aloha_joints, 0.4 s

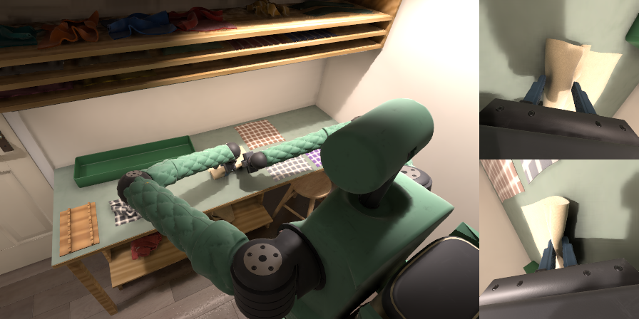R joints 71 46 -102 111 19 -67 3, 798 -192 32, 70 -6 -71, -71 6 -71, 13. L joints 77 20 -101 94 53 -70 -11, 807 -72 35, 38 -3 -93, 92 -9 38, 51. Torso joints 702. Base. Camera -77 426 1045, 61 -41 -68, -52 -85 4
[1.348, 0.356, -1.769, 1.649, 0.930, -1.221, -0.198, 0.47, 1.242, 0.805, -1.772, 1.937, 0.338, -1.165, 0.051, 0.12, 0.702, 0.000, 0.000, 0.000]

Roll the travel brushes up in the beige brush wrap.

[1.332, 0.374, -1.821, 1.731, 0.586, -1.207, -0.004, 0.44, 1.242, 0.806, -1.771, 1.938, 0.340, -1.165, 0.051, 0.10, 0.701, 0.000, 0.000, 0.000]
